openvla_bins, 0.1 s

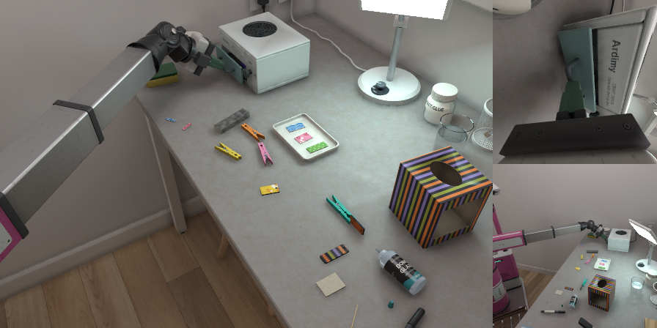R -82 -286 1232, 71 17 68, 51 -80 -33, 0. Camera 690, -6 -72 -69

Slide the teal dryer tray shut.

129 128 129 128 128 128 0
